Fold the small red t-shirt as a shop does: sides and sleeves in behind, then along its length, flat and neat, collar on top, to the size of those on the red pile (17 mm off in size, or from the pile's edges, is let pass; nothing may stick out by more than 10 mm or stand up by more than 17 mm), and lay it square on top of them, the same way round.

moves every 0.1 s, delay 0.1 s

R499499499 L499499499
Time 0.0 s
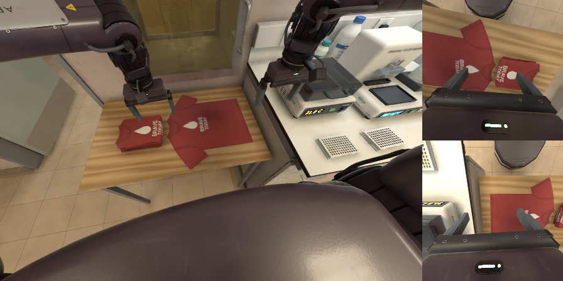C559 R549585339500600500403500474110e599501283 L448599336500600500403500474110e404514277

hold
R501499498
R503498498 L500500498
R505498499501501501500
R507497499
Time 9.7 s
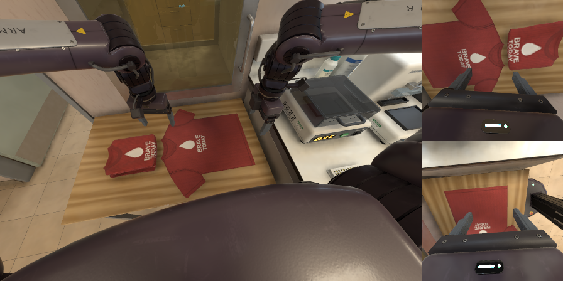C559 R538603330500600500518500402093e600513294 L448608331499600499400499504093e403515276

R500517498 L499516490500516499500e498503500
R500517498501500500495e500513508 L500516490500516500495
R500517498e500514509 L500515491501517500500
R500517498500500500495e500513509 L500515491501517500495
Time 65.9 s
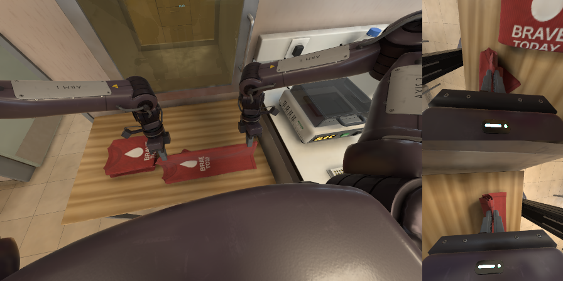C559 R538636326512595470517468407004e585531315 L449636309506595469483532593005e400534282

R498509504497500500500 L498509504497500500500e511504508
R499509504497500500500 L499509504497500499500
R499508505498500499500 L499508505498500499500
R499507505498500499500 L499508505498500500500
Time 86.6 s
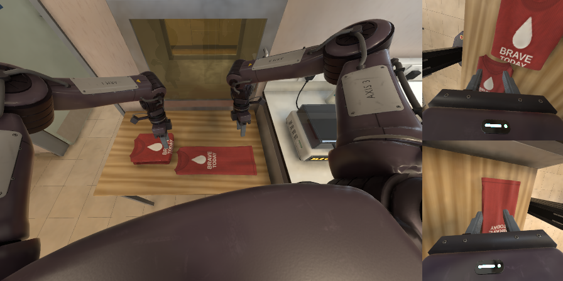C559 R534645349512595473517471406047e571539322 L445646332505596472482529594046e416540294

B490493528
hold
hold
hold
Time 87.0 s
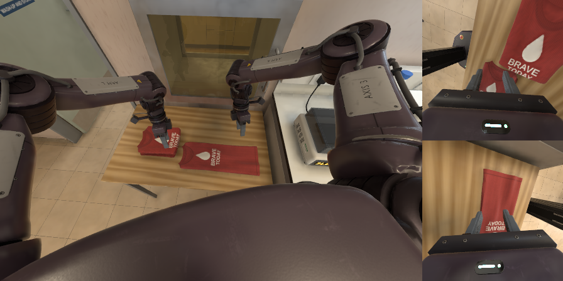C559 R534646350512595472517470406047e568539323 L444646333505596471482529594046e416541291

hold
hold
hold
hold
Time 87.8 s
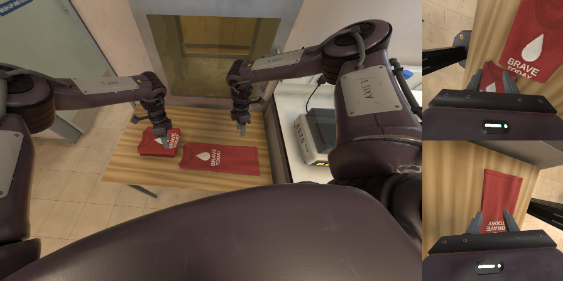C559 R534646349512595472518470406047e569539322 L445646332505596472481529594046e416540291

R497503498501494501500 L510503495501494501500
R496504498501493502500 L513504495502493501500
R495505498501492502500 L515505494502491501503
R494505498501490502500 L517506493502490501500
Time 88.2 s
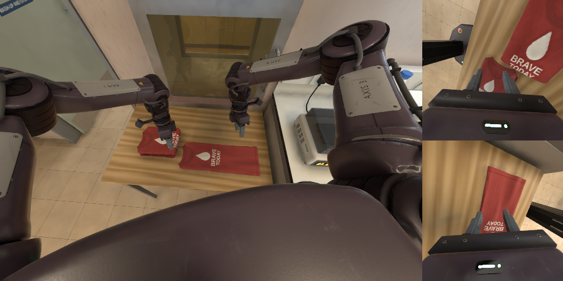C559 R532648349512596475528472408047e568539323 L450648331506596474471526592046e415542291

R493506498501489503503 L519507493502489501500
R492507498501488503500 L521507493502488502500
R493507498501488503500e496509502 L521507493503488502500
R493507498501488503500e499510502 L521507493503488502500
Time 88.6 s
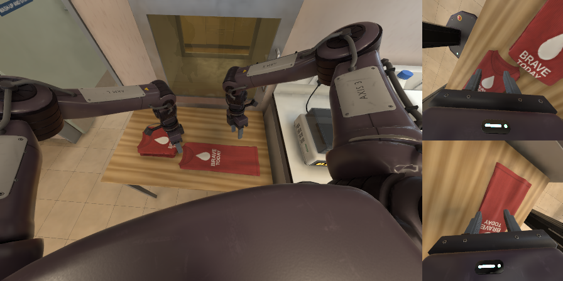C559 R529651349513597478545475414050e567540323 L459651329508597479455523586049e414546291

R493507498501488503500e499510502 L521507493502487501500
R492507499502488503500 L521507493502488501500
R493507498502488503500 L521507493503488502503
R492506498501488503500e496508501 L521507493503488502500
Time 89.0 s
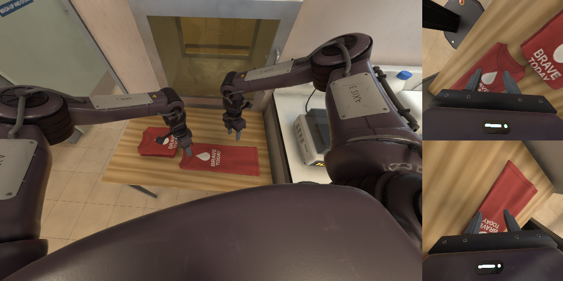C559 R526655349512598482561479424050e567544323 L469655326509598484439518577049e415550291

R492507498501488503503e498512501 L521507493503488501500
R493507498501488503500 L520507493502488501500
R493506498501488503500 L521507493502488502500
R492507498501488503500 L521508493503488502500
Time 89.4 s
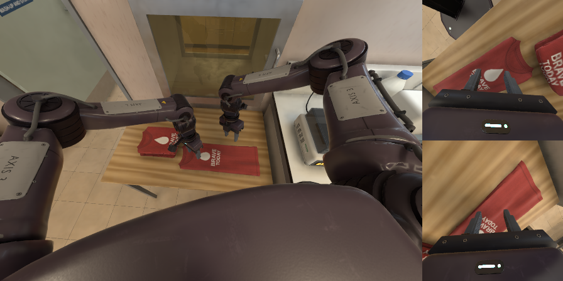C559 R523658348510599486577483438050e566547324 L479659323508599490424513563052e419556292

R492507498501488504504 L520507493503488502500
R493507498502488503500 L520507492502488501500e514508503
R493507498502489503500 L520507493502488501503
R492507498501488503500 L520507493503488502500
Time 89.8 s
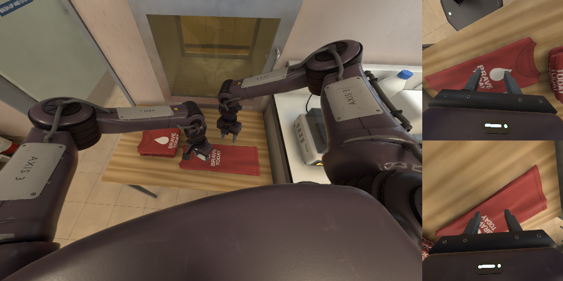C559 R520661348508599489586488451054e565547324 L487662321507600494414509550052e423559293

R492506498501488503500 L520507493503487502500
R492506498501488503500 L520507493503487501500
R492507498501488503503 L520507493503488501504
R492507498501488503500 L520506493502489502500
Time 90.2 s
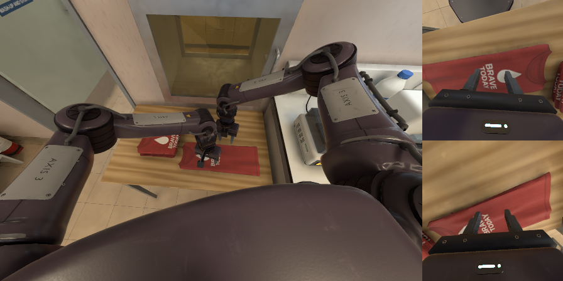C559 R517665348505600492594493467054e564548324 L496665318505600499406505533056e430563294

R492507498501489503500e498510500 L519506493502489502500
R493506498502490503500e499510501 L517506494502489501500
R495505498502491503500 L515506494502490501500
R494503498501492502500 L512504495502492501500
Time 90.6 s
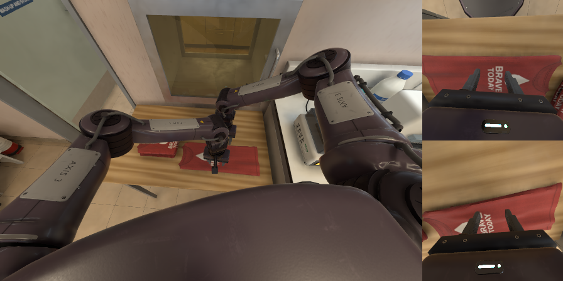C559 R513668347502600494599497483057e563551324 L504668316503600503401502517056e438568294

R495503498500494501500 L510503495502494501500
R496502499500495501500 L507502497501496501500
R498502499501497501500 L505502497501497501500
R499500499 L503500498501498500500
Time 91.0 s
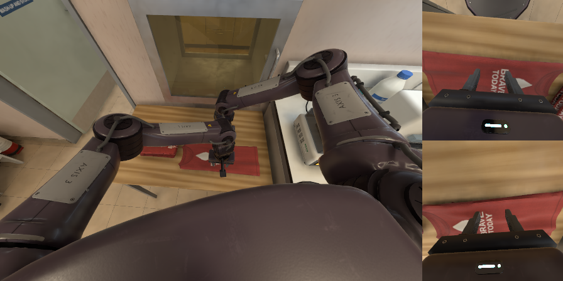C559 R512670347500600495600500492057e562552324 L509670315500600505400500508056e444570293

hold
R499499499500500500500
R499499499
hold
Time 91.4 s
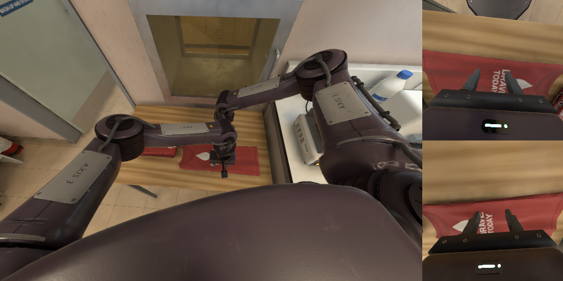C559 R512670347500600495600500493057e562552324 L509670315500600505400500507056e444571293

hold
L499500500
hold
L499499500
hold
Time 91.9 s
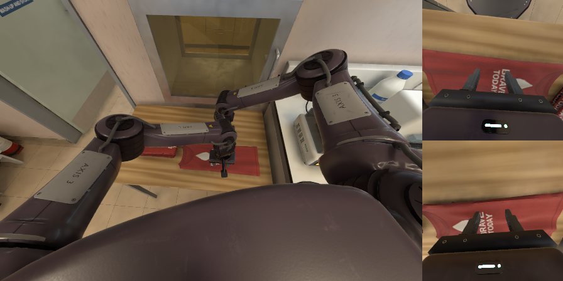C559 R512670347500600495600500493057e562552324 L509670315500600505400500507056e444571293

hold
hold
R500501498500499500500 L500501496
R500503498 L500504495
R500506498 L500507496
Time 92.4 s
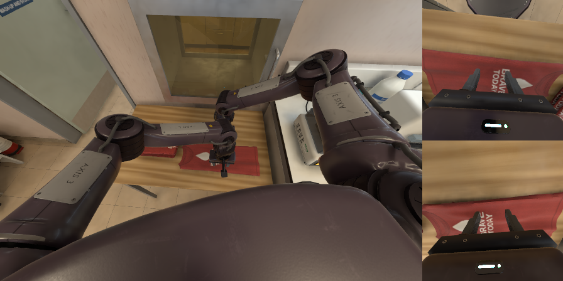C559 R512670347500600495600500493057e562552324 L509670315500600505400500507056e444571293

R499508499e497511500 L499508498
R499509499e499514499 L499509498e502510497
R500509498e499513499 L499509498e502512496
R500509499 L499509499e502511496
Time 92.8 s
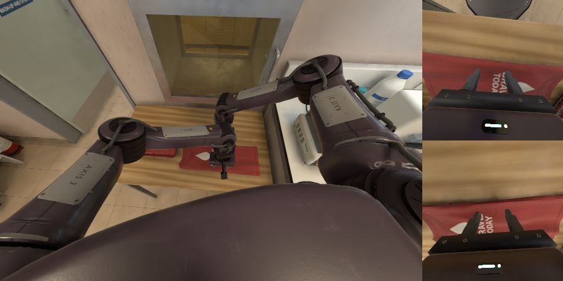C559 R512674347500600495600500494057e562556324 L510674314500600505400500507056e445574292

R499509499 L499509499500500500500e502510496
R499509499 L499509499e502511495
R499508499 L499508499e502511495
R500506499 L499507499
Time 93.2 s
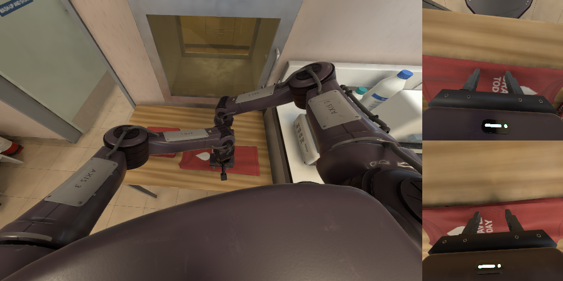C559 R512679347500600495600500494057e561560324 L509679314500600505400500507056e445580289

R500505499 L500505499
L500502498
hold
hold
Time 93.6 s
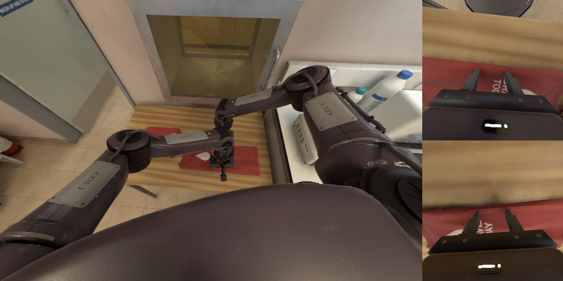C559 R512681347500600495600500494057e560561324 L509681314500600505400500507056e445581289

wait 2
R500500498 L499500499
R500501498 L499501499
R500501499 L499502499
R499501499 L500503499
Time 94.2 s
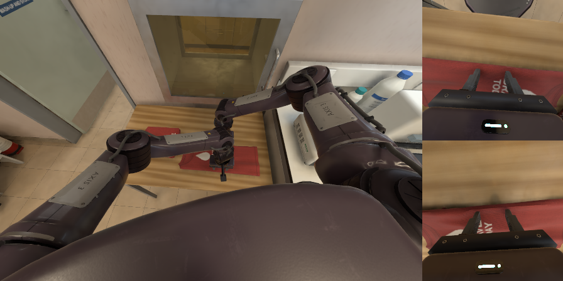C559 R512681347500600495600500494057e560561324 L509681314500600505400500507056e445581289

R499501499 L500503499
R500501499 L499503499
R500501499 L499503499
R499501498 L499503499
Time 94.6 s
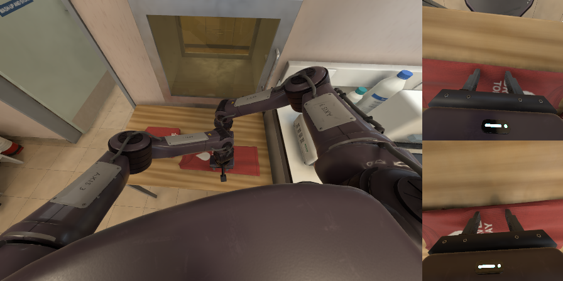C559 R512682347500600495600500494057e560562324 L510683314500600505400500507056e446582288

R499502498
R500503499 L499501499
R500503499 L499502499
R499503498
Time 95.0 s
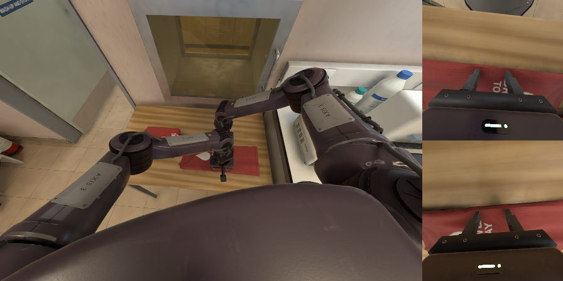C559 R512683347500600495600500494057e559562324 L509683314500600505400500507056e446582288

L499502499
R500501499 L499503499
R500502499500500500497 L498502499500500500497
R499502499 L497502499
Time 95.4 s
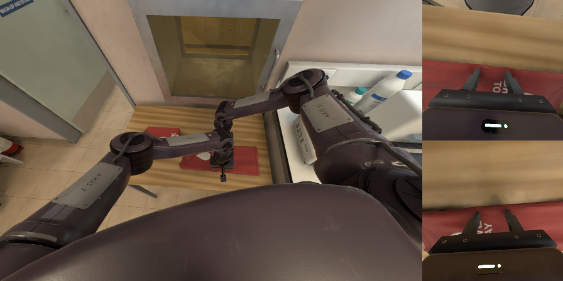C559 R512684347500600495600500494057e559563324 L510684315500600505400500507056e447582288

R498501499500500500494 L497503499500500500494
R498502499 L496503499
R498502499500500500497 L496502499500500500496
R497502499 L496503499
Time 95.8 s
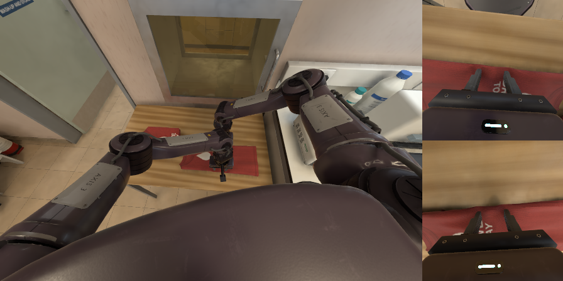C559 R511684348500600495600500494048e558563324 L509684315501600505400500507048e446582289

R498502499499500500496 L496503499500500501496
R497502499 L496502499
R498502499500500500497 L496502499500500500497
R497502498 L495503499
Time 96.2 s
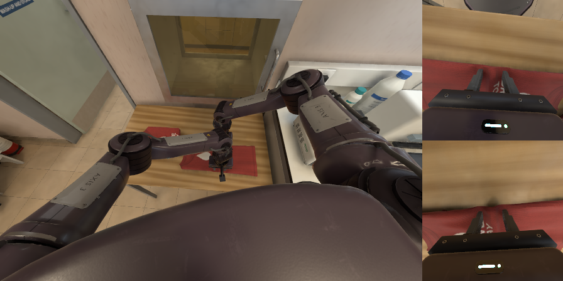C559 R510684348500600494600500494041e558563324 L508684315500600505400500507041e445582289

R497502498500500500496 L496503499500500500497
L496503499
R498502499500500500497 L496503499500500501496
R497502499 L495503499
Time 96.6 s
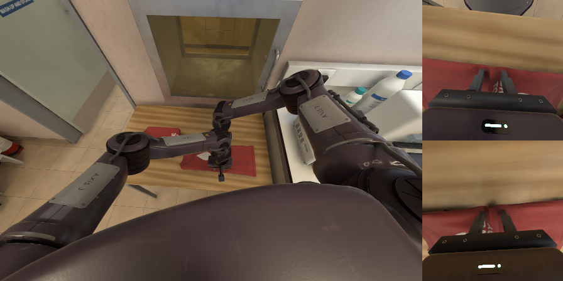C559 R510684348500600495600500494037e557564324 L508684315501600505400501507038e444582289

R497502499500500500496 L496503499500500500496
R497503499 L495503500
R497503499500500500497 L495503500500500501497
hold
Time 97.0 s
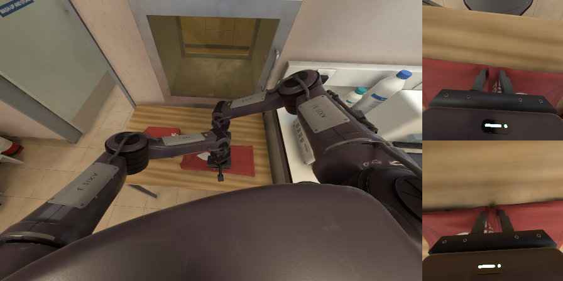C559 R509684348500600495600500494028e556564324 L507684315501600505400501507028e444582289

R497502499500500500496 L496503499500500500496
L495503499
R497502498500500500496 L495503499500499501496
R497502498 L495503499
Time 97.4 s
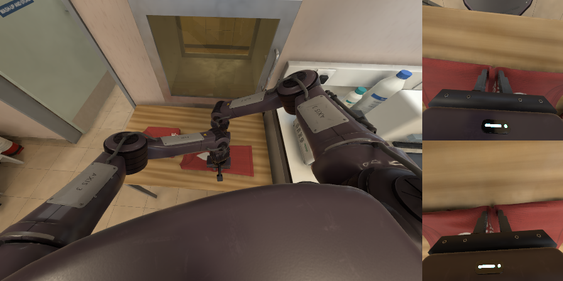C559 R508684348500600495600500494024e556564324 L506684315501600505400501507025e443582289

R498503499500500501497 L496503499500500500496
R497502499
R497503498499500500491 L495503499500500501491
R495503499499500500491 L493503499500500501491
